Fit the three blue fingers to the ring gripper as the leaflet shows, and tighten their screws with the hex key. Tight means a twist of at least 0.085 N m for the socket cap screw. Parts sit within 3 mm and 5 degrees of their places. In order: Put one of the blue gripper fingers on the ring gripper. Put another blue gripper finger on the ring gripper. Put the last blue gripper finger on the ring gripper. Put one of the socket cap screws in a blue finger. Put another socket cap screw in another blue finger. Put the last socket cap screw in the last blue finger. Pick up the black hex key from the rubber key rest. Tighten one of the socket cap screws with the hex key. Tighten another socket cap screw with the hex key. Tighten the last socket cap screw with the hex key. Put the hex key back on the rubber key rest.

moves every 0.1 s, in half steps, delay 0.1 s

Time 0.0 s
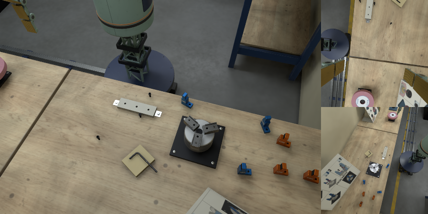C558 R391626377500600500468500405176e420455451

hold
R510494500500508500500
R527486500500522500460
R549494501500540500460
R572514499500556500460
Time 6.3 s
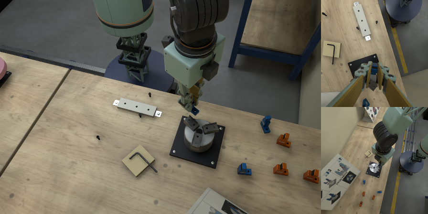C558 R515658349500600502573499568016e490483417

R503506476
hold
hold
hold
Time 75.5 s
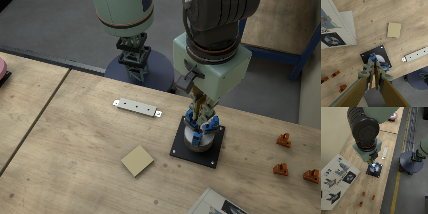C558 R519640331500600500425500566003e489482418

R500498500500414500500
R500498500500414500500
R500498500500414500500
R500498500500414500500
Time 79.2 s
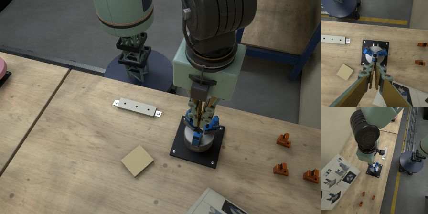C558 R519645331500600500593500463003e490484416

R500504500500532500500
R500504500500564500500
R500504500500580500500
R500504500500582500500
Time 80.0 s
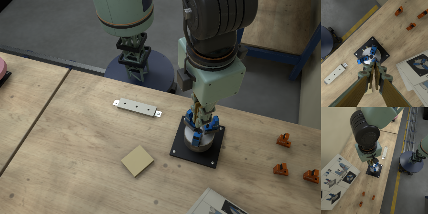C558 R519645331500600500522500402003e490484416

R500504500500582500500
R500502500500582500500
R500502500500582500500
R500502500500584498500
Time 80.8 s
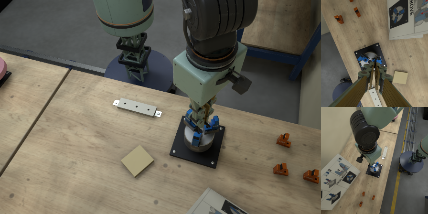C558 R519645331500600500417500444003e490484416

R500502500500584500500
R500502500500584500500
R500502500502582498500
R500502500500582498500
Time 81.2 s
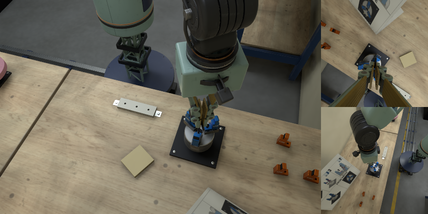C558 R519645331500600500400500501003e490484416

R500502500500582500500
R500502500500582500500
R500502500502582500500
R500502500500582498500
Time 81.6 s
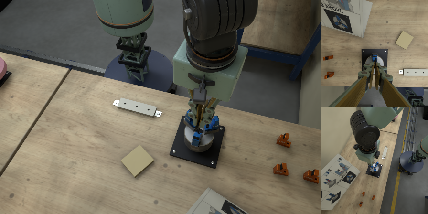C558 R519645331500600500418500557003e490484416

R500502500500580500500
R500502500500580500500
R500502500500582500500
R500502500500582498500
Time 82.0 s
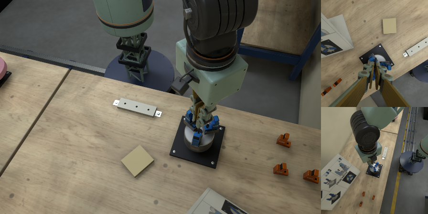C558 R519645331500600499465500594003e490484416

R500502500500582498500
R500502500500582498500
R500502500500580500500
R500502500500582500500
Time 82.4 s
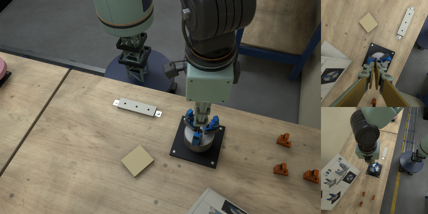C558 R519645331500600499523501597003e490484416

R500502500502582500500
R500502500500582498500
R500502500500582498500
R500502500500576500500
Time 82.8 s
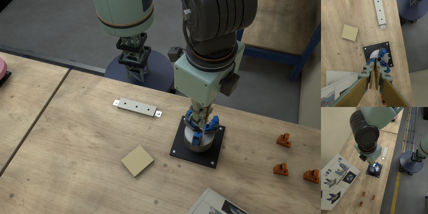C558 R519645331500600499574500567003e489484416

R500502500502548500500
R500502500500518500500
hold
hold
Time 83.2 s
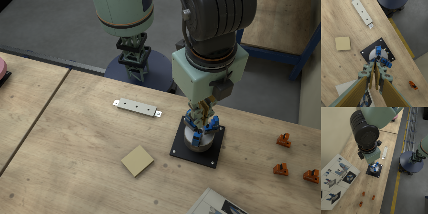C558 R519645331501600499587500549003e489484416

R502496498
R502490500502494500500
R500490500500464500500
R500494500498432500500
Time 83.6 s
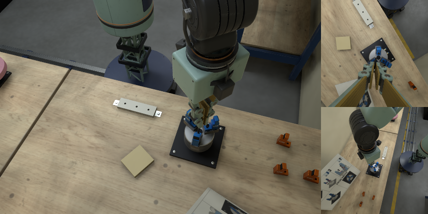C558 R519644331500600500582500558003e489483417

R500500500500418500500
R500500500500416500500
R500500500500416500500
R500500500500416500500
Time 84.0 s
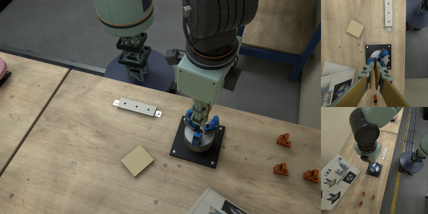C558 R519644331500600500534500594003e489483417

R500498500500416500500
R500500500500414500500
R500500500500414500500
R500500500500414500500
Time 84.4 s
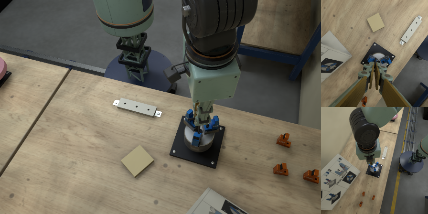C558 R519644331500600500472500596003e489483417

R500500500500416500500
R500500500500416500500
R500500500500416500500
R500500500500414502500
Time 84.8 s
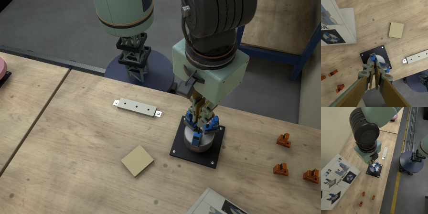C558 R519644331501600500422500562003e489483417

R500500500500414502500
R500500500500416500500
R500500500500416500500
R500500500500414500500
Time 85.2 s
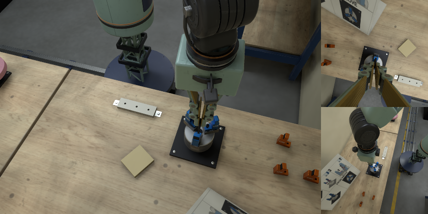C558 R519644331500600500400500505003e489483417

R500500500500414500500
R500500500500414500500
R500500500500416500500
R500500500500416500500
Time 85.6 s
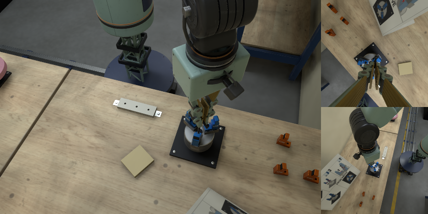C558 R519644331500600500416500445003e489483417

R500500500500416500500
R500500500500414500500
R500500500500414500500
R500500500500414500500
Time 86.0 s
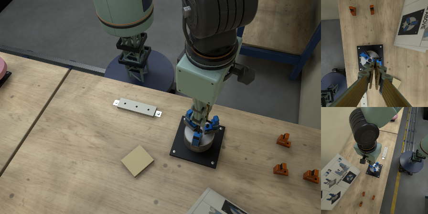C558 R519644331500600500464500407003e489483417

R500500500500416500500
R500498500500416500500
R500498500500414500500
R500500500500414500500
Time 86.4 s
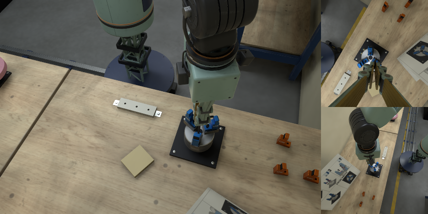C558 R519644331500600500525500403003e489483417

R500502500500416500500
R500500500500416500500
R500498500500414500500
R500500500500420500500
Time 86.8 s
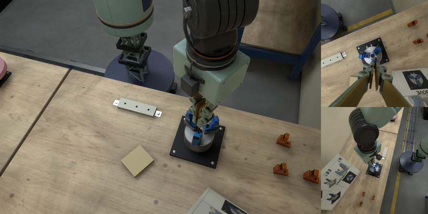C558 R519644331500600500577500436003e490483417

R500500500500450500500
hold
R500500500500498500500
R500500500
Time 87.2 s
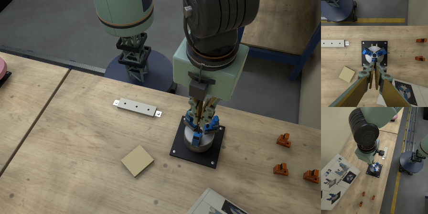C558 R519644331500600500589500455003e490483417

R500502500
R500502502
R498508500
R498510500500498500500
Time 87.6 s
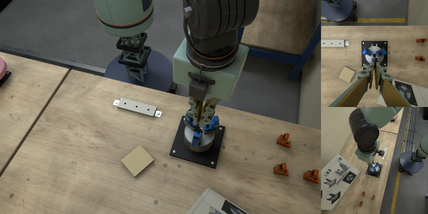C558 R519645331500600500589500455003e490484416

R500508500500500500500
R500504500500506500500
R500504500500518500500
R500504500500544500500
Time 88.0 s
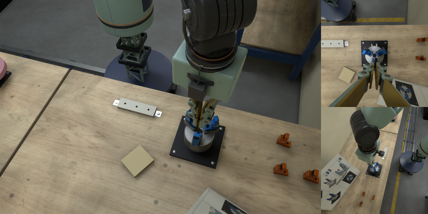C558 R519645331500600500587500451003e490484416

R500504500500570500500
R500504500500584500500
R500504500502586500500
R500504500502586500500
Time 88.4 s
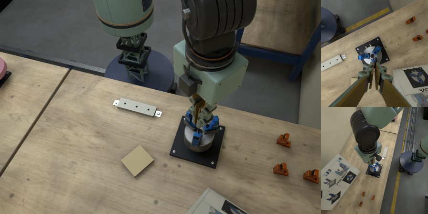C558 R519645331500600500548500412003e490484416

R500504500500584500500
R500502500500584500500
R500502500500586500500
R500502500502586500500
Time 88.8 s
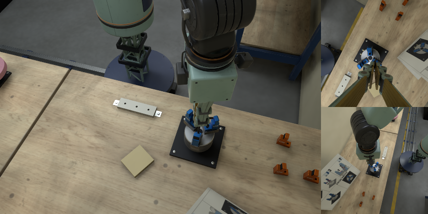C558 R519645331500600500488500401003e489484416

R500502500500584500500
R500502500500584500500
R500502500500584500500
R500502500502584500500
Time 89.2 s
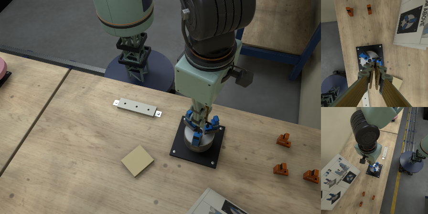C558 R519646331500600500433500426003e489484416

R500502500502584500500
R500502500500584500500
R500502500500584500500
R500502500500584500500
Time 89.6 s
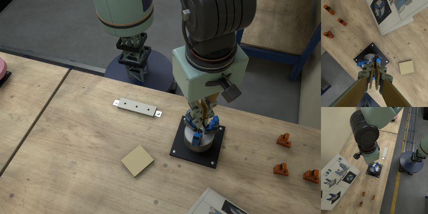C558 R519646331500600499402500478003e489484416

R500502500502584500500
R500502500500584500500
R500502500500584500500
R500502500500584500500
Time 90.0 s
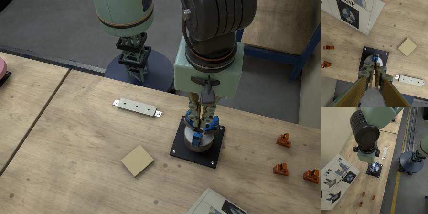C558 R519646331500600499408500538003e490484416

R500502500502584500500
R500502500500584500500
R500502500500584500500
R500502500500584500500
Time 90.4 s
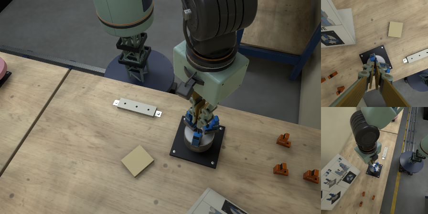C558 R519646331500600499447500585003e490484416

R500502500500584498500
R500502500500584498500
R500502500500584500500
R500502500502584500500
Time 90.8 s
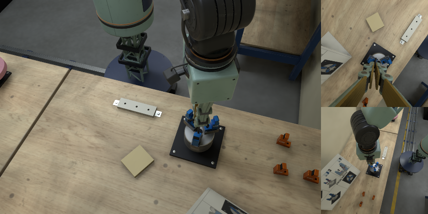C558 R519646331500600500506500600003e490484416

R500502500500582500500
R500502500500584498500
R500502500500584500500
R500502500500584500500
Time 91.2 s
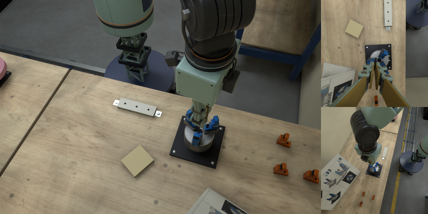C558 R519646331500600500562500578003e489484416

R500502500500578500500
R500502500500550500500
hold
hold
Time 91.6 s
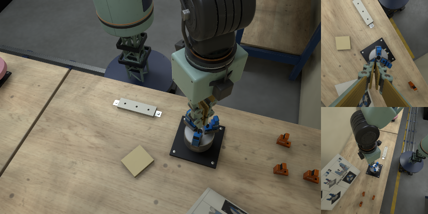C558 R519646331500600500587500550003e490484416

hold
R500496500
R500490500500494500500
R500488500500466500500
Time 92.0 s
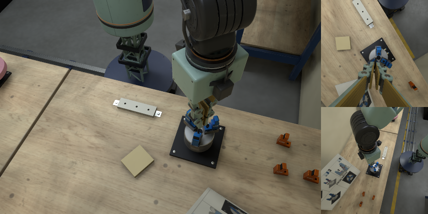C558 R519645331500600500586500551003e490484416

R500494500500434500500
R500500500500418500500
R500502500500414500500
R500500500500416500500
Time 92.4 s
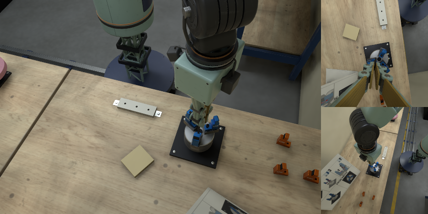C558 R519644331500600500547500588003e489483417

R500500500500416500500
R500500500500416500500
R500498500500414500500
R500498500500414500500
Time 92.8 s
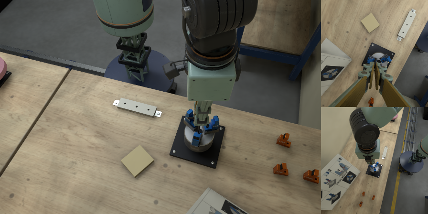C558 R519644331500600500487500599003e489483417

R500500500500416500500
R500500500500416500500
R500500500500414500500
R500500500500414500500
